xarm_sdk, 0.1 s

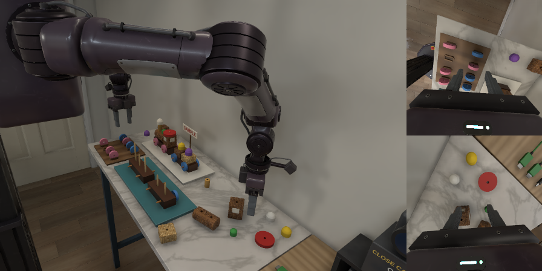R 499 -332 88, 0 -1 -100, -73 -69 0, 57. L 366 359 117, -1 0 -100, 98 22 -1, 50. Base. Camera 10 -756 604, 53 73 -43, 82 -57 4
right.set_servo_cartesian([499.5, -331.7, 87.9, 179.7, -0.2, -46.7])
right.set_gripper_position(444)
left.set_servo_cartesian([365.6, 358.9, 116.8, -179.6, 0.0, 102.6])
left.set_gripper_position(387)
base.move(0.0, 0.0, 0.0)

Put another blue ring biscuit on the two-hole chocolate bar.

right.set_servo_cartesian([499.5, -331.8, 87.7, 179.8, -0.1, -46.7])
left.set_servo_cartesian([365.5, 380.2, 91.0, -179.5, 0.1, 94.1])
base.move(0.0, -0.2, 0.0)
